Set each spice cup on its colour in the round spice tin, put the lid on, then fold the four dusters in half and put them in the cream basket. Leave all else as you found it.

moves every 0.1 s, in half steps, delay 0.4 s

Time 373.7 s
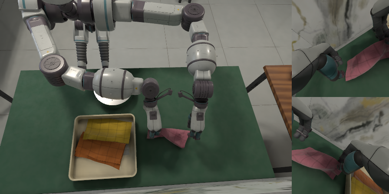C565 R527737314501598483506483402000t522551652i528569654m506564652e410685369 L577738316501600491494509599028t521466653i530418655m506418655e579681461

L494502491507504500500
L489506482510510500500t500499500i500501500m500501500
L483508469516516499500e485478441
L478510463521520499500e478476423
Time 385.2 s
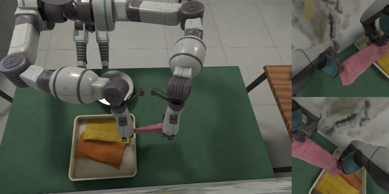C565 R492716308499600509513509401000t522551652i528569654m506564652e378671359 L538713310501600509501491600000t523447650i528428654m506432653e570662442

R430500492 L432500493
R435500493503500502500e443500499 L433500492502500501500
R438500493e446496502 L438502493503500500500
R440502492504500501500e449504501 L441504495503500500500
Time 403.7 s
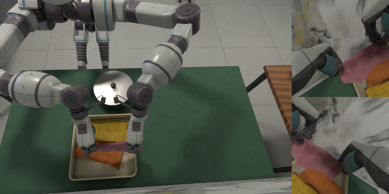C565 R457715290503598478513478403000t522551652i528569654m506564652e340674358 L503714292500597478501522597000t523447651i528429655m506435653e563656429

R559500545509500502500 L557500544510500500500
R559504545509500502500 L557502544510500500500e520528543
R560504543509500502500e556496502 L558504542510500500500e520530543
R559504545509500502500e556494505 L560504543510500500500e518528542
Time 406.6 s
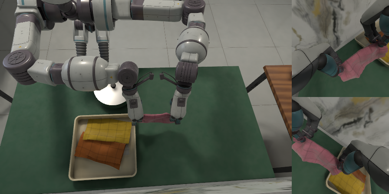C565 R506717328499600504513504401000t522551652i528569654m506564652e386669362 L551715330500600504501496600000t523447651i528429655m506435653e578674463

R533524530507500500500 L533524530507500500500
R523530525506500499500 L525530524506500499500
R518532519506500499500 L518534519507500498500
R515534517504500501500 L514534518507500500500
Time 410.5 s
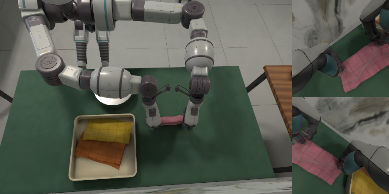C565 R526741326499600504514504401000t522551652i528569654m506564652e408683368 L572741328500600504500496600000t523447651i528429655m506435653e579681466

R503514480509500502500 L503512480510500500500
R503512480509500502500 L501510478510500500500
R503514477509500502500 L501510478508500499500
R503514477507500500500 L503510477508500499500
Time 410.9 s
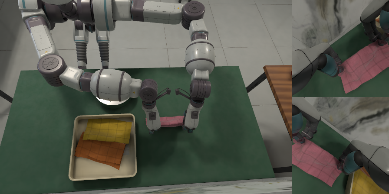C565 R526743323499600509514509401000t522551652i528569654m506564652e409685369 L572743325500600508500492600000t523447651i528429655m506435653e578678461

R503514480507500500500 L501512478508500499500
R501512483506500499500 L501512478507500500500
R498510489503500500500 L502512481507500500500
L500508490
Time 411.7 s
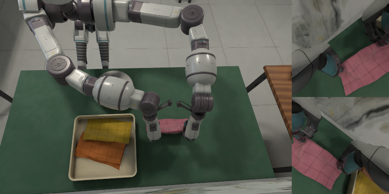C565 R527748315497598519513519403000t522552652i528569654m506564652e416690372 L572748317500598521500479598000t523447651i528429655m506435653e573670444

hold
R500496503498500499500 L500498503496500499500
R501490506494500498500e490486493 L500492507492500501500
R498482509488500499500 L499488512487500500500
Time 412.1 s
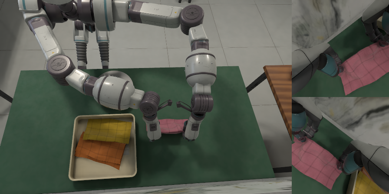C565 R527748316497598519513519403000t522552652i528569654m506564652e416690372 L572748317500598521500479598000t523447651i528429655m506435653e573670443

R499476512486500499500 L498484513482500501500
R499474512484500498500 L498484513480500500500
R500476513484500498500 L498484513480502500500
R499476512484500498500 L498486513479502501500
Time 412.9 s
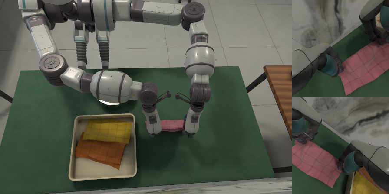C565 R527742318500600504514504401000t522551652i528569654m506564652e410684369 L572743320501600502501498600000t523447651i528429655m506435653e577676456

R498484516480500497500 L496500515474500501500
R499486517477500497500 L498504513473500502500
R499486517477500497500e492498497 L499504514474500501500
R499492514481500498500e495514496 L498504513477500500500
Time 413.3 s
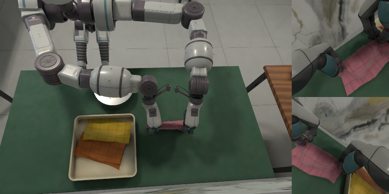C565 R527736321501600490513490401000t522551652i528569654m506564652e408681368 L572740322500599486501514599000t523447651i528429655m506435653e580683468

R498496509488500499500e495520496 L498504509484500501500
R499498504 L500504503493500500500
hold
L500500500
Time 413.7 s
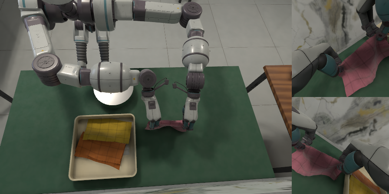C565 R526733324504596474513474404000t522551652i528569654m506564652e405681367 L571741324500595467501533595000t523447651i528429655m506435653e580693479

hold
R500500500 L500500500
L499504502499500502500
R500502500497500500500 L499510502
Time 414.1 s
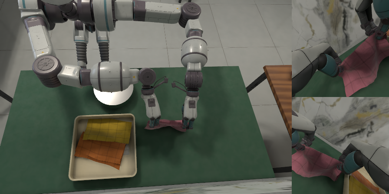C565 R526733324504595471513470405000t522551652i528569654m506564652e405683367 L571741325500593463501537593000t523447651i528429655m506435653e580696483

L499514502497500500500
R500502503500500500500 L499516502496500499500
R499502504 L498518503
R499504504 L496518505497500500500
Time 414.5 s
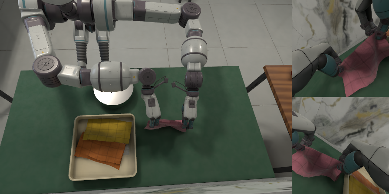C565 R526733324504595470513470405000t522551652i528569654m506564652e405683367 L571741325499593462501538593000t523447651i528429655m506435653e580696483

R499504504 L497516508
R500504507 L497514510500500500500
R500504510502500501500 L497512510503500500500
R500506510 L498512513
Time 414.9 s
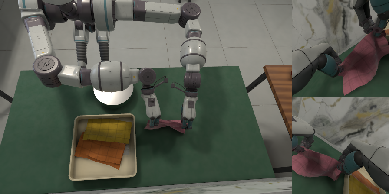C565 R526733325504595470513470406000t522551652i528569654m506564652e405684367 L570745325500592460501540592000t523447651i528429655m506435653e580697484

R500506507503500500500 L498512513503500500500
R500506507 L498512513504500501500
R498506509503500500500 L494512511507500500500
R500506510504500501500 L494512511510500500500
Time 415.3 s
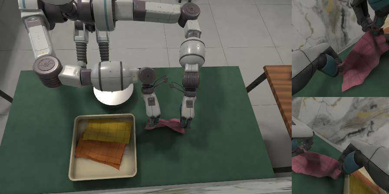C565 R526734327504595471513470405000t522551652i528569654m506564652e405684367 L570748327500592461501539592000t523447651i528429655m506435653e580699486

R500508507506500502500 L494512508511502498500
R500508507506500502500 L494512508510502500500
R500508507504500501500 L497510508510500500500
R501506506503500500500 L498506506507500500500
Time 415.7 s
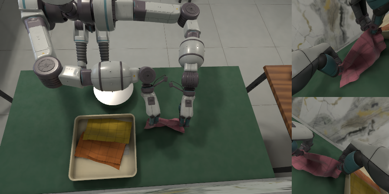C565 R526736329504596472513472405000t522551652i528569654m506564652e405685366 L569751330500593464500536593000t523447651i528429655m506435653e580700488

L498502503
hold
hold
hold
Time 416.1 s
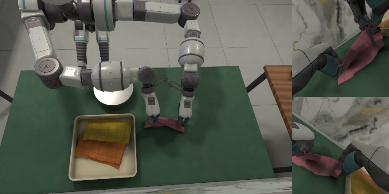C565 R526737330503597476513476404000t522551652i528569654m506564652e405687366 L568753332500596471501529596000t523447651i528429655m506435653e580699487

R500498500 L501496498
R500496497497500500500 L502490497497500500500
R499492494494500498500 L504484495494500501500
R499490494491500498500 L505478494493498500500
R499490494491500498500 L504472491490498500500
R500490493491500498500 L504472491490500500500e501496506
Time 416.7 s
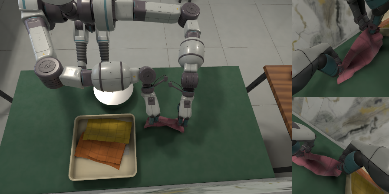C565 R526737331503597476513476404000t522551652i528569654m506564652e405687366 L568753333499596472501528596000t523447651i528429655m506435653e580699486

R500490493490500500500 L506472492490500500500
R500488493490500500500e504502501 L504472491490500500500
R502488491491500498500e498516499 L504470491490500500500
R500490490491500498500e498516499 L504470491493500500500
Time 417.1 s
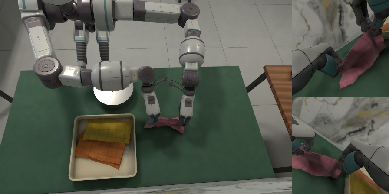C565 R526735329504596471513471405000t522551652i528569654m506564652e404686366 L569748331500594467500533594000t523447651i528429655m506435653e580700487

R498490489491500498500 L504468491493500500500
R500490490493500500500 L504466491
R500490490493502500500 L505466494496500499500
R500490490493500500500 L505466494494500501500
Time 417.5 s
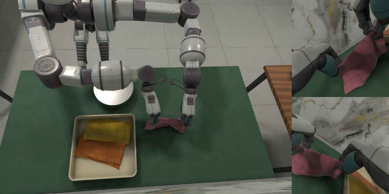C565 R526733327505593465513464408000t522551652i528569654m506564652e404686366 L570742329500592460501540592000t523447651i528429655m506435653e580700488

R500490490493500500500 L505466494494500501500
R499490492493500500500 L503468492496500499500
R499496494494500498500e498504499 L504478495496500499500
R498504499496500499500e497520498 L502490501
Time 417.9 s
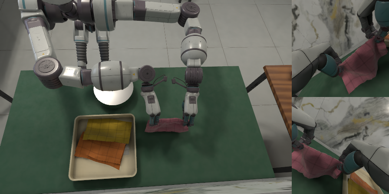C565 R526730325505591459512459410000t522551652i528569654m506564652e404687366 L571735327500590457501543590000t523447651i528429655m506435653e580699488

R501514506e498532499 L501506508
R499520512e503532500 L502516511
R499520514 L499522514
R498522516 L498522516
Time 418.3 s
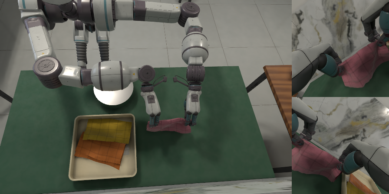C565 R526728323506589455512454412000t522551652i528569654m506564652e404686366 L572728325500589454501546589000t523447651i528429655m506435653e580699488

R498518519 L497518520
R499516524 L499516524
R499516527 L499516527
R498516529 L497514528
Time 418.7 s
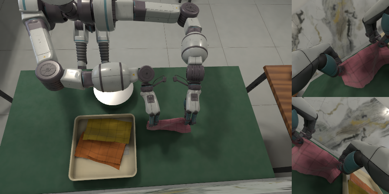C565 R526732325506589454512454412000t522551652i528569654m506564652e404692366 L572731328500588453501547588000t523447651i528429655m506435653e580701490

R498516529 L497514528
R498514526 L499514527
R499514527 L498516529
R499516527e505520504 L497518528
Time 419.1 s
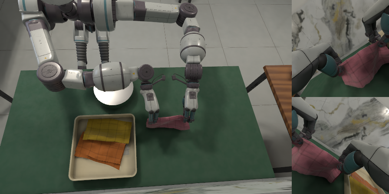C565 R526736330506589454512453412000t522551652i528569654m506564652e404695366 L571735333500588453501547588000t523447651i528429655m506435653e579706495

R498518526e502538504 L498518526
R498520526e502536504 L499518524
R498520526 L499520524
R499518524 L498518526
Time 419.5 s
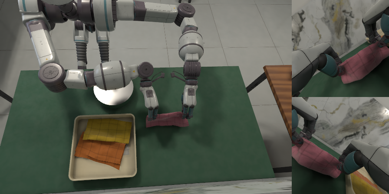C565 R525739336506588454512453412000t522551652i528569654m506564652e405697366 L571738339500588453501547588000t523447651i528429655m506435653e577711501

R499518524 L498518526
R498520526 L498518526499500502500
R498520526499500502500e507528508 L499520524
R499520524497500500500e504546511 L499520524497502500500
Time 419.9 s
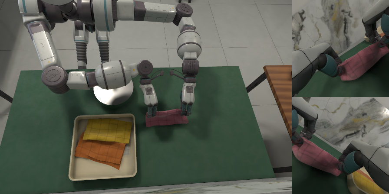C565 R525743342506589454512454412000t522551652i528569654m506564652e405704367 L571742344500588453501547588000t523447651i528429655m506435653e575715506

R499522524 L497522523
R499524524497500500500 L497522523497500500500
R499522522e506534509 L497522523
R499520522497500500500e503550512 L499522524497500500500e488510526
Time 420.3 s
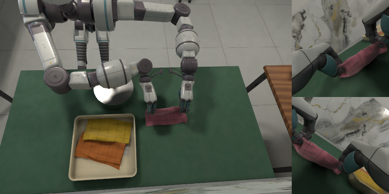C565 R525747347506588454512453412000t522551652i528569654m506564652e406708368 L570746350500588453500547588000t523447651i528429655m506435653e573719512

R499520522e502550514 L500520523
R497518523e503538512 L499516522
R497516523e503534512 L497514523
R499514522e503530512 L499512522
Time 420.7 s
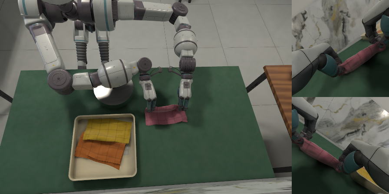C565 R524751352506587452512452413000t522551652i528569654m506564652e407716370 L570750355499587451501549587000t523447651i528429655m506435653e570723518

R499510514e503520510 L499508514
R498514509e502512504 L501508508
L502508501
hold
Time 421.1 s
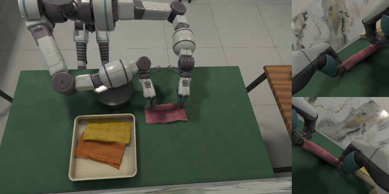C565 R524755357506587451512451414000t522551652i528569654m506564652e407725373 L570754360499587450501550587000t523447651i528429655m506435653e567725523

R502504497500500500500
hold
hold
hold
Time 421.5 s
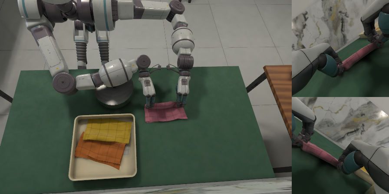C565 R524755359507587451511450414000t522551652i528569654m506564652e407727374 L569755362499587450501550587000t523447651i528429655m506435653e566726525

L504504498
R504504498e500492497
R504504498500500500500e502480494
R502500497e502472491
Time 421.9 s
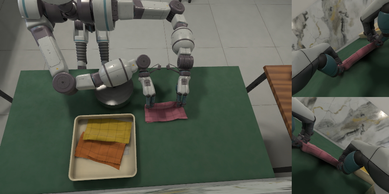C565 R524754359508587450511450414000t522551652i528569654m506564652e407727374 L569755363499587450501550587000t523447651i528429655m506435653e566726526

Re500474493
hold
hold
hold
R500502500
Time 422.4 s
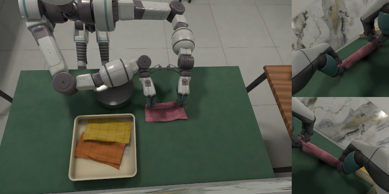C565 R525755359507586450511450414000t522551652i528569654m506564652e408723373 L570756362499587450501550587000t523447651i528429655m506435653e566726526

R500500500
hold
hold
R500498500 L500496497
